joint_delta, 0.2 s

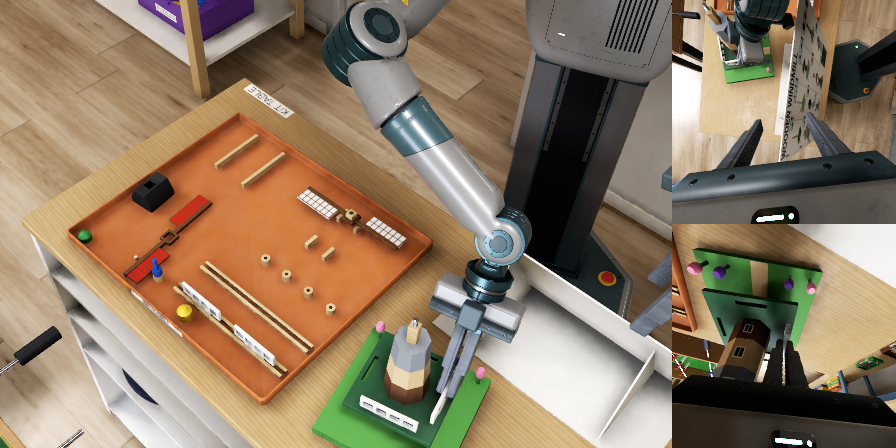R joints 98 13 -121 87 -115 59 93, 765 -58 919, 50 -6 -86, 11 99 -1, 5. L joints 96 36 -80 87 -77 94 137, 660 169 1131, -2 -22 -98, -99 12 0, 80. Torso joints 744. Base. Camera 1408 9 2042, -60 -24 -77, -38 93 1

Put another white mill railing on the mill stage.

R494499499498494498504495
